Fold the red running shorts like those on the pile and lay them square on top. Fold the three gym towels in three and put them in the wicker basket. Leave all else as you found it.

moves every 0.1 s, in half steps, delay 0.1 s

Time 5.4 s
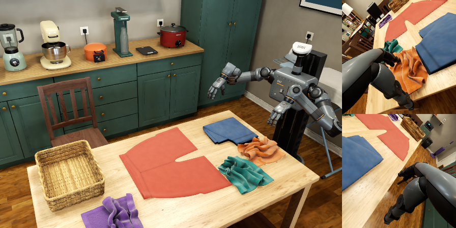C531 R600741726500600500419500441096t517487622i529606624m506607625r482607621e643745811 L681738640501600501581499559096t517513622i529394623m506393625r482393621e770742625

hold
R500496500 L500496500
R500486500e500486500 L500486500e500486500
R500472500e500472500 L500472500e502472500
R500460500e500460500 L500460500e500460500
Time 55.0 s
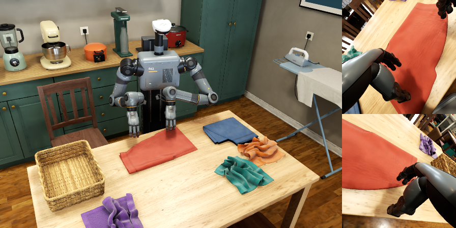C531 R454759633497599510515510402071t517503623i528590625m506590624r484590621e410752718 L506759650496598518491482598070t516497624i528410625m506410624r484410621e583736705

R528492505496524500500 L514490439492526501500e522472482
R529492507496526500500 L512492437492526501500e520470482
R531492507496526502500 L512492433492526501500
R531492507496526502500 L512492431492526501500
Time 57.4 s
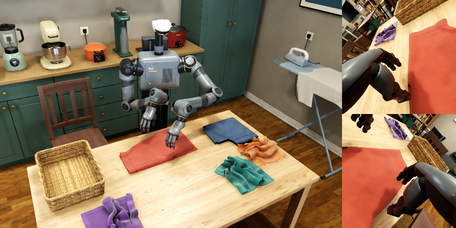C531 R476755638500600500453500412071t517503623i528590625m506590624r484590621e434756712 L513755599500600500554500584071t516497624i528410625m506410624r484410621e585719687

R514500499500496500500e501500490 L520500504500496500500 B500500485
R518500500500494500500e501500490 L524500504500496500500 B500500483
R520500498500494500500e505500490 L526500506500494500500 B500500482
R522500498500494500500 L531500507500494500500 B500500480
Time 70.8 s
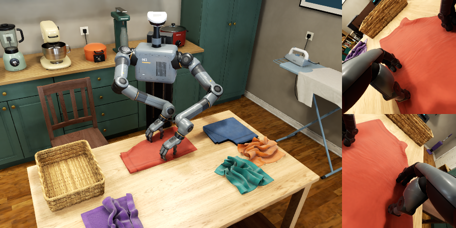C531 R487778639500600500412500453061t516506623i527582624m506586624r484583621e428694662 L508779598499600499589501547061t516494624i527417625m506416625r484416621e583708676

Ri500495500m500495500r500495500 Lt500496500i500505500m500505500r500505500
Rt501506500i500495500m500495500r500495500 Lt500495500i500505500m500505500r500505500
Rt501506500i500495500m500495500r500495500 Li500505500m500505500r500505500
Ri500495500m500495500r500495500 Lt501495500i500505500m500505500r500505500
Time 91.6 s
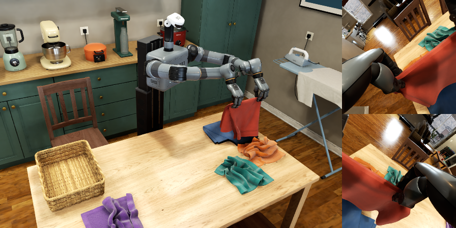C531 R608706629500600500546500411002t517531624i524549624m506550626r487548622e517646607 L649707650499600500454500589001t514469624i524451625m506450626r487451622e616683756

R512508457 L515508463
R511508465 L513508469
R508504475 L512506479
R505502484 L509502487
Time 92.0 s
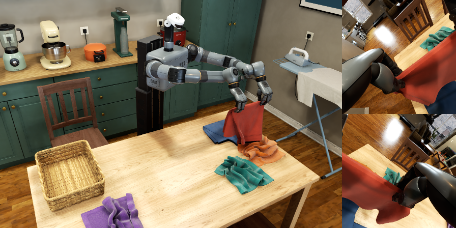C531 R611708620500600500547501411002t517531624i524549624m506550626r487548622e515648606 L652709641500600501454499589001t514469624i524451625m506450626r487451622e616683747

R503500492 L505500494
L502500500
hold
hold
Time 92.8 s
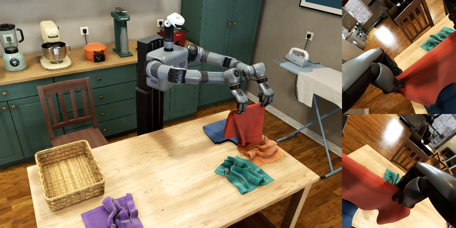C531 R612708618500600500547500412002t517531624i524549624m506550626r487548622e515649606 L653709639500600500453500589001t514469624i524451625m506450626r487451622e616683744

hold
hold
hold
hold
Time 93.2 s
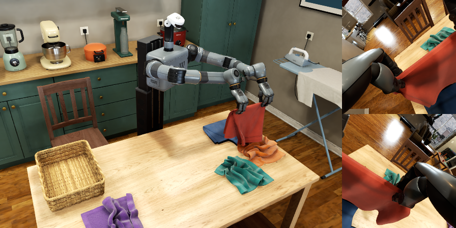C531 R612708618500600500547500412002t517531624i524549625m506550626r487548622e515649606 L653709639500600500453500589001t514469624i524451625m506450626r487451622e616683744

R498498500
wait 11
R498504504 L499504506
R495510506498500498500 L499510510498500500500
R493518509 L499516512
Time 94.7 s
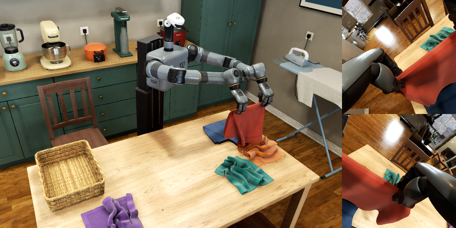C531 R612709618500600500547500412002t517531624i524549625m506550626r487548622e515649606 L653710639500600500453500589001t514469624i524451625m506450626r487451622e616683744

R493522513496500498500 L497522516496500498500
R490526519 L492526519494498497500
R488528523494500497500 L490530525494498497500
R485530527494500497500e506504503 L489528529496500498500
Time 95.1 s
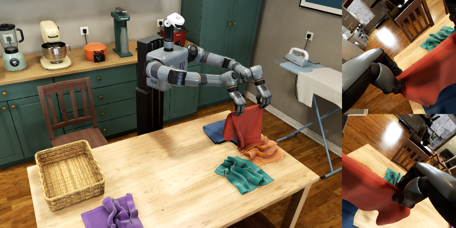C531 R611714621502600498547497412002t517531624i524549625m506550626r487548622e516651605 L651715642501600497453503588001t514469624i524451625m506450626r487451622e615686749

R485530529494500497500 L487528531496500498500
R485526529494500497500 L487526531494500495500
R483526531494500497500 L485526533494500497500
R483524531 L485526533494500497500
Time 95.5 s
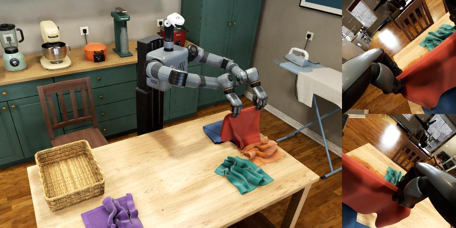C531 R608720626504600493547492412002t517531624i524549625m506550626r487548622e517652606 L648721648504600493453508588001t514468624i524451625m506450626r487451622e614690757

R481526532496500498500 L485526535496500498500
R481526532494500497500 L485526535496500498500
R483526531494500497500 L485526533494500497500
R483526531494500497500 L485526533494500497500e488506545
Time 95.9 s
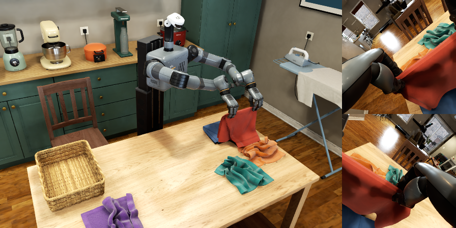C531 R604725633506599490547488412002t517531624i524549625m506550626r487548622e519655606 L645726654506599490453512588001t514468624i524451625m506450626r487451622e612694767

R483528529494500497500e515508509 L485528533494500497500
R485528529494500497500 L485528531494500497500
R485526529494500497500 L487526531494502495500
R483528531494500497500 L485528531
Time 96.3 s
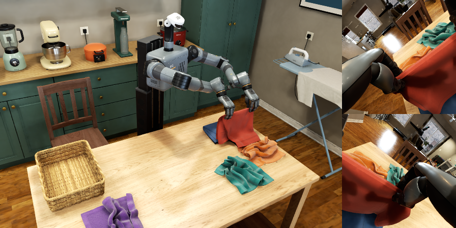C531 R601731639508599485546484413002t517531624i524549625m506550626r487548622e522657608 L642732660508599485453517587001t514468624i524451625m506450626r487451622e609696775

R483528529494500497500 L485528531496500498500
R483528529494498497500 L485528531494500497500
R483526529494500497500 L485528531494500497500
R486524525496500498500 L487524527494500497500
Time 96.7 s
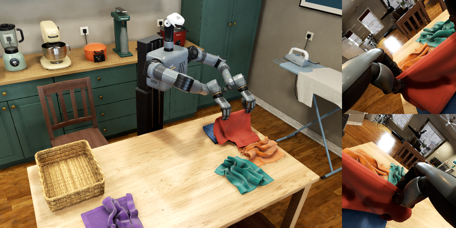C531 R598737645510598481546479414002t517532624i524549625m506550626r487548622e526662611 L639738666510598482454521586001t514468624i524451625m506450626r487451622e605698783

R490520521496500498500 L490520523496500498500
R493514515e513504513 L492516517498500498500
R493510509 L495510514498500498500
R495506506 L497504508
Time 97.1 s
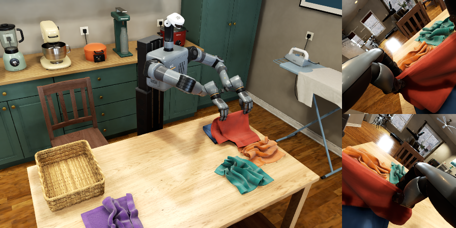C531 R596741649511597479545476414002t517532624i524549625m506550626r487548622e529664613 L637742670511597479455524586001t514468624i524451625m506450626r487451622e601700788

hold
hold
hold
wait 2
R498500504498500500500 L499500506
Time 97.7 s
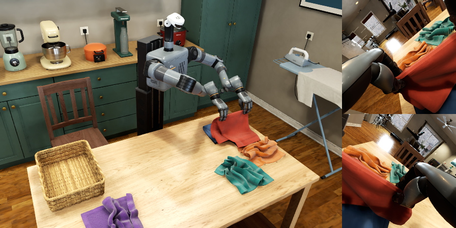C531 R596742649511597479545476414002t517532624i524549625m506550626r487548622e529665614 L636742670512597479455524586001t514468624i524451625m506450626r487451622e600700789

R495502508 L497502510498500500500
R491504515496498498500 L492504517
R488506521 L490506521496500498500
R488510525496500498500 L489510527496500498500
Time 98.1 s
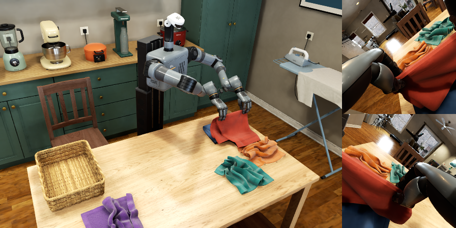C531 R595742651512597478546474415002t517532624i524549625m506550626r487548622e530665615 L635743673512597478455525585001t514468624i524451625m506450626r487451622e599700791

R487514527494500497500 L487514531496500498500
R485514529494500497500 L487514531494500497500
R485514529494500497500 L487516531494500497500
R485516529494500497500 L487516529496500498500
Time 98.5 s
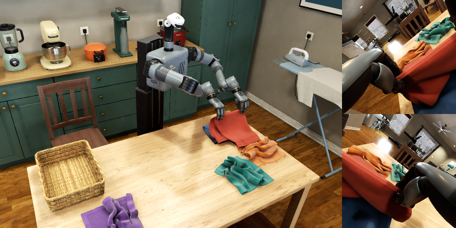C531 R592745657514596474545471416002t517532624i524549625m506550626r487548622e533669618 L633746678514596474455530584001t514468624i524451625m506450626r487451622e594700798

R485518527494500497500e518514524 L487516529496500496500
R485518527494500497500e519514528 L487518529494500495500
R487520527494500497500 L487520529494500497500
R487522527494500497500 L487522529494500497500
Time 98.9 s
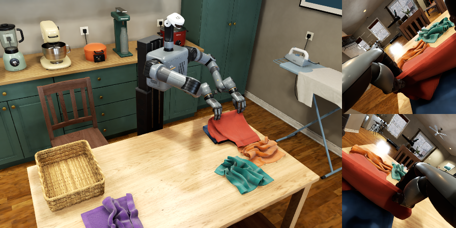C531 R589749663516594470544466417002t517532624i524549625m506550626r487548622e537672623 L630750684516594470456534583001t514468624i524450625m506450626r487451622e588702803

R488522525494500495500 L487524527494500495500
R486522523494500495500 L488526525494500495500
R486524523494500497500 L490524525494500497500
R488526523494500497500 L490524523494500497500
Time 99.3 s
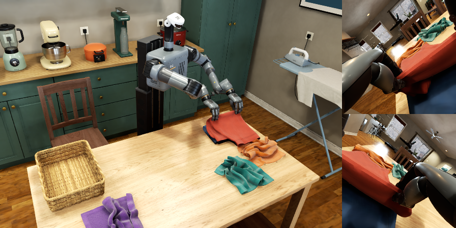C531 R587753668518592466543461418002t517532624i524549625m506550626r487548622e540678628 L627755689518592466457539582001t515468624i524450625m506450626r487451622e579706808

R488528521492498497500 L490526521492500497500
R490526519492500497500e511520529 L490528519492500495500
R490526517494500497500e511514529 L492528519494500495500
R493524513494500497500e510510527 L493526515496500498500
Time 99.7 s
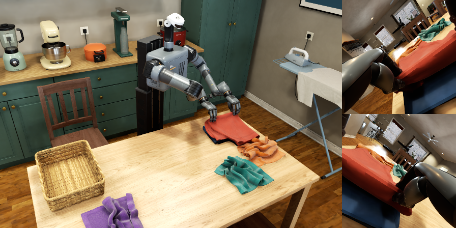C531 R585759672520590461542457420002t516532624i524549625m506550626r487548622e542683635 L625760693521590461458544580001t515468624i524450625m506450626r487451622e570711810

R493522511496500498500e508506523 L495522512496500498500
R495518508498500498500e506506519 L497518510496500498500
R498512504498500498500e505504514 L497512506
R498506502
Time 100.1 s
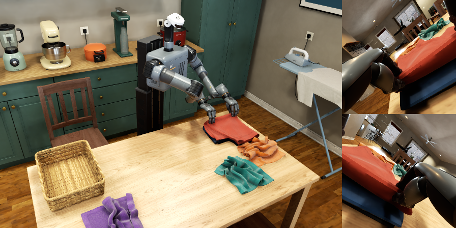C531 R584764674522589459541454422002t516532624i524549625m506550626r487548622e544685640 L624764696522588459459547578001t515468624i524450625m506450626r487451622e564714811

L500504500
hold
hold
R498504502 L500504502
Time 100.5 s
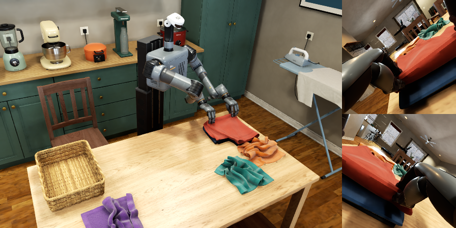C531 R584764674522588459541453422002t516532624i524549625m506550626r487548622e544685641 L624765696522588459459547578001t515468624i524450625m506450626r487451622e563715810

R498510504502500502500 L500510504502500500500
R497512506 L499512506504500502500
R497512506502500502500 L499512506
R498512504504498502500 L499514506504500502500
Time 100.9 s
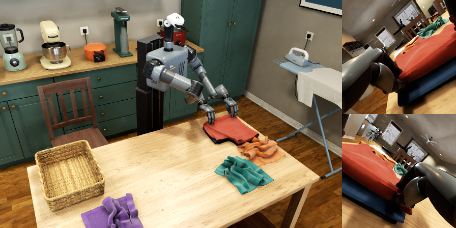C531 R583766675521589460542454421002t516532624i524549625m506550626r487548622e544686641 L624767697521589460459545579002t515468624i524450625m506450626r487451622e563715811

R498512504 L499514506
R500508502502500500500
hold
L502506502
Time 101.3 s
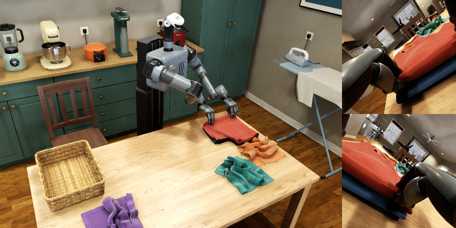C531 R583768676521590461542456421002t516532624i524549625m506550626r487548622e544687642 L623768697521590461459545579002t514468624i524450625m506450626r487451622e563714811

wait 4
R500502500502500502500 L502506502504498502500
Rt503526490i499489495m500495496r500505500 L502506502506498503500t505473490i499512495m500505496r500495500
R500504500504500502500t501505497i501510501m500512499r499514501 L502504502506500503500t503495497i501491501m500490498r499486501
R500502500504500502500t500488500i502525502m500519499r498524501 L502504502506500503500t502512500i502475501m500480499r498477501
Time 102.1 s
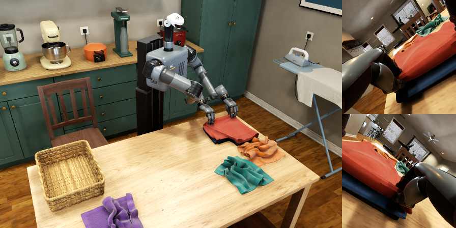C531 R583768676520590462543457420002t516532624i524550625m506551626r487550622e544687641 L624768698520590462458543580002t514468624i524450625m506449626r487450622e564714811

R500500500504500502500t500482500i502523500m500521499r498523499 L500504502506500503500t502518500i502477500m500477500r498477500
R500500500506500503500t500480501i502518499m500514499r499514499 L498500500504500502500t501520501i502480498m500482500r499486499
Rt500492500i501508498m500509499r499507499 L498498500504500502500t500509500i501486497m500491500r499493498
R498498500504500500500i500503499m500504500 L498498500504500502500t500501500m500498499r500498499
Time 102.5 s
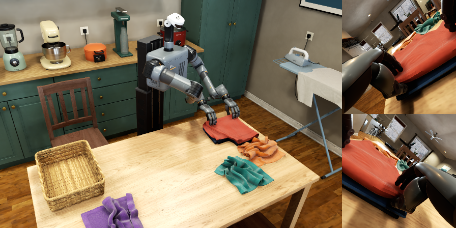C531 R583768677518592465543461419039t517518623i526574626m506573625r485575621e544687640 L624769698519592465457540581040t517482624i526426625m506425625r485425622e566712811

R500498502504500502500t500502500 L500498500504500502500i500499500
R500500502504500502500 L500498500504500502500i500504501
R500500502504500502500 L500498500504500502500i499505501
R498500502504500502500 L498500500504500502500
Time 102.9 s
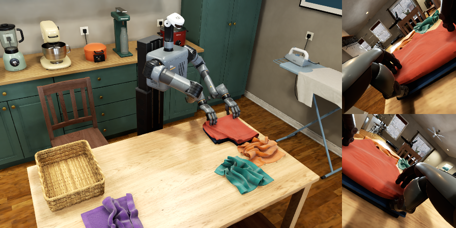C531 R583768677517593468544464418044t517516623i526577625m506577625r485577621e543686639 L623769698517593468456536582046t517484624i527420624m506423624r485423621e569710811

L498500500
R500500500502500500500
hold
hold
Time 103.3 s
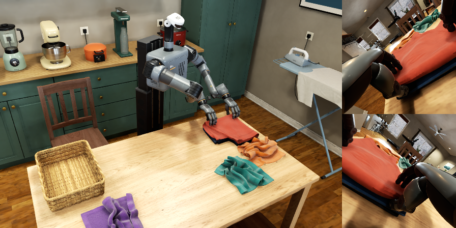C531 R582768677516594469544466417044t517517623i526577625m506577625r485577621e543686638 L623769699516594470456535583044t517483624i526422624m506423624r485423621e570709812

R495498508504500502500 L495498510504500502500
R490496517508500505500 L490496519508500505500
R486492525512500505500 L488492525513500507500
R485484529515500507500 L485486527515500507500
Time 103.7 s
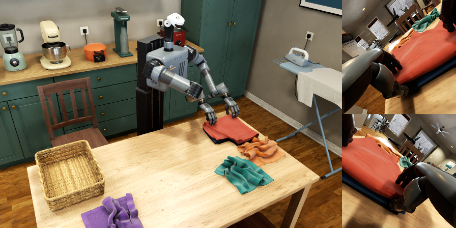C531 R581768679514595473545469416044t517517623i526577625m506577625r485577621e543686637 L622768701515595472455532584044t517483624i526423624m506423624r485423621e571706813

R486466525519500510500e496482480 L486466525519500510500
R486450519521500512500e493472469 L488448519521500512500e556396505
R489442505515496509500 L491440505517496510500e551408497
R491444489510492505500 L495442493509492507500
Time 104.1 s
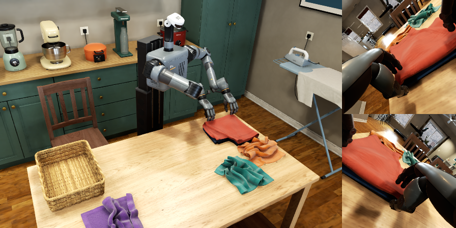C531 R578761685508599485546483413044t517517623i526577625m506577625r485577621e541683633 L619762706508599485454517587044t517483624i526423624m506423624r485423621e579690816

R486446475508490505500 L498442482506490505500
R483446464506490505500 L498444476506490503500
R478450456506490505500 L499446470506490503500
R477454450506490505500e455452442 L499448468506490505500
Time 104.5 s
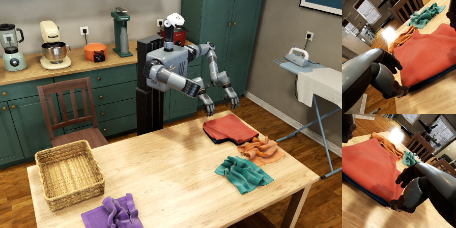C531 R575749680505600492553490416044t517517623i526577625m506577625r485577621e536676623 L619750704505599491447510584044t517483624i526423624m506423624r485423621e586680813

R477456446504492502500 L501454466506490505500
R477462448504492502500 L501460466506492503500
R481474462504492502500 L500472474504494502500
R488484475502494502500 L498484484502496500500
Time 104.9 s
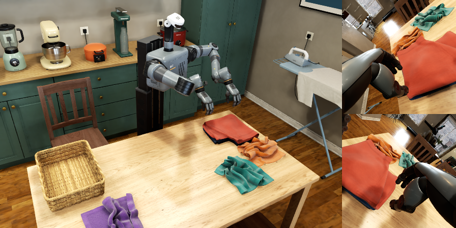C531 R570740669503600496559495419044t517517623i526577625m506577625r485577621e525666610 L619740697503600496441505581044t517483624i526423624m506423624r485423621e592681808

R494490481500496502500 L499490490500496500500
R495492487500496502500e476516480 L501490492
R495492489502494502500e452592473 L501490490500498502500
R490492483e426660477 L499490488502496500500
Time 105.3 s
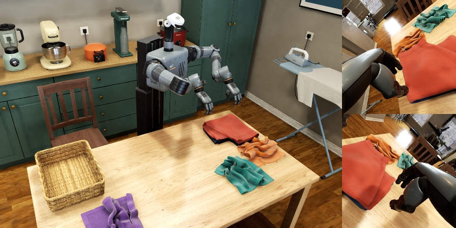C531 R568737665502600497562496422044t517517623i526577625m506577625r485577621e518665605 L618737694502600497439504579044t517483624i526423624m506423624r485423621e594684805

R487492471500496500500e408680495 L498488484502496500500
R485490466500496500500e406666519 L498484482500496500500
R485490466498494500500e410644538 L499484484500494500500
R488486461498492500500e408634558 L500482480500494500500
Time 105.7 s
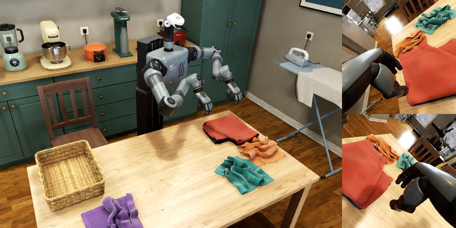C531 R566734660502600499565498424044t517517623i526577625m506577625r485577621e501699604 L618734691502600498437503577044t517483624i526423624m506423624r485423621e596686802

R484482452500490500500e406634586 L498480474502492502500
R479480444500490502500e413626610 L497478470502492502500
R479480442500490502500e435604620 L499478468500492500500
R481480442500490502500e457578617 L499480470500492500500
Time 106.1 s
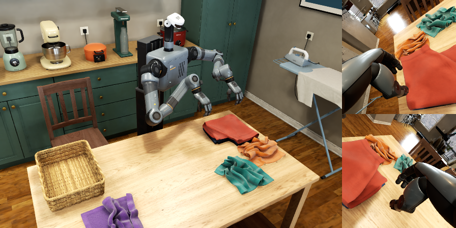C531 R563730650502600499570498429044t517517623i526577625m506577625r485577621e482727620 L618730685501600499433502574044t517483624i526423624m506423624r485423621e601690795

R483482442498490500500e476558606 L499480470500492500500
R484484438498490500500e489540591 L499482468500492500500
R484486434500490502500e501526570 L497484468502492500500
R484486434500490502500e507514549 L497486468502492500500
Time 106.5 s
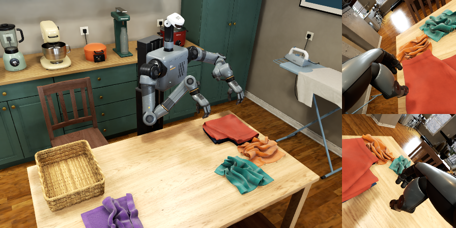C531 R559726637501600499575499434044t517517623i526577625m506577625r485577621e476740643 L618726679501600499428502570044t517483624i526423624m506423624r485423621e605694786

R484488434500490500500e508506523 L497488468500492502500
R484490432500488500500e502500498 L497490466500492502500
R484492432500488500500 L497492468500492500500
R486494438500492500500 L499492470500492500500
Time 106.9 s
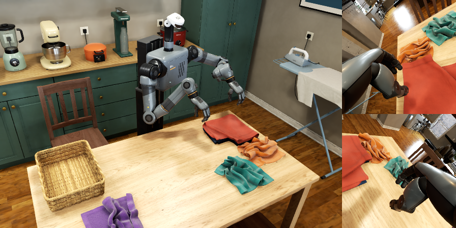C531 R555723623500600500580500441044t517517623i526577625m506577625r485577621e477741649 L617723672500600500424500565044t517483624i526423624m506423624r485423621e608696776

R489496449500494500500 L498496476
R491498463500494500500 L498498482500496500500
R494498473 L499500488
L501500494500498500500
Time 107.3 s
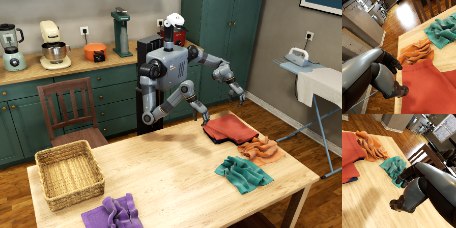C531 R553723612500600500584500446044t517517623i526577625m506577625r485577621e477740645 L617722666500600500421500562044t517483624i526423624m506423624r485423621e610698769

R498500496
hold
hold
B501500499
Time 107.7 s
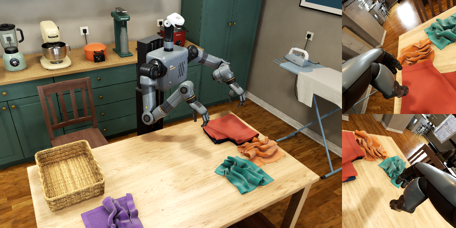C531 R552723610500600500584500446044t517517623i526577625m506577625r485577621e477740645 L617722665500600500421500561044t517483624i526423624m506423624r485423621e610698768

B507500491
L500500500 B519500477
R502502496 L502502496 B534499460
L505506490 B546498447
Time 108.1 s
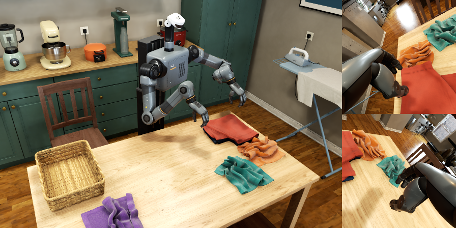C531 R551722607501600499582499443044t517517623i526577625m506577625r485577621e478740643 L617722661500600499423501563044t517483624i526423624m506423624r485423621e614698763

R505506490 L505506488 B555497437
R501504494 L501502492 B560496432
B562496430
B560496433
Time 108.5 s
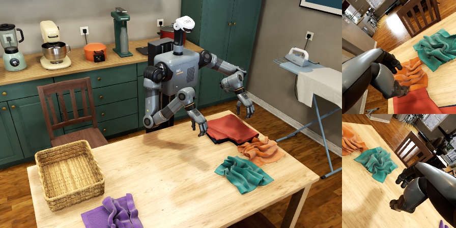C531 R547723582500600500571500430044t517517623i526577625m506577625r485577621e480740632 L621723623500600500435500576044t517483624i526423624m506423624r485423621e635698725

B554497440
B545498449
B534498463
B521499477
